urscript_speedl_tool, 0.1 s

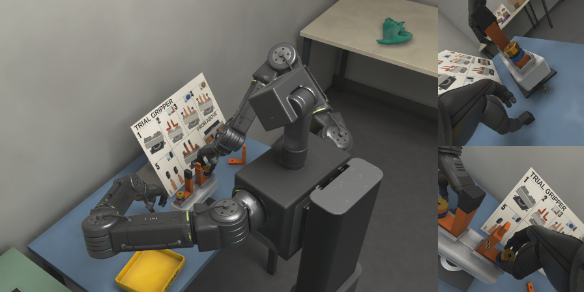R -47 1129 1205, 1 100 0, -77 1 64, 17, tips 13 24 104, 21 54 104, 5 55 104, -8 33 52, -17 33 47. L -217 1209 1098, 0 100 1, -58 1 -81, 28, tips 12 -19 104, 20 -60 105, 6 -59 105, -8 -34 55, -18 -33 49. Base. Camera 2035, 0 65 76, 100 1 0

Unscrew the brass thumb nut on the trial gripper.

speedl(in_tool([-0.002, 0.006, 0.001, -0.03, 0.01, -1.99]), a=5) # right
rq_move(247) # right
set_thumb([-0.011, -0.078, 0.049]) # right
set_index([0.003, 0.041, 0.021]) # right
set_middle([0.000, 0.036, 0.022]) # right
set_ring([0.001, -0.001, -0.010]) # right
set_little([0.000, 0.000, 0.000]) # right
speedl(in_tool([0.000, 0.000, 0.000, 0.00, 0.00, 0.00]), a=5) # left
rq_move(166) # left
set_thumb([0.000, 0.000, 0.000]) # left
set_index([0.000, 0.000, 0.000]) # left
set_middle([0.000, 0.000, 0.000]) # left
set_ring([0.000, 0.000, 0.000]) # left
set_little([0.000, 0.000, 0.000]) # left
set_base([0.000, 0.000, 0.00])
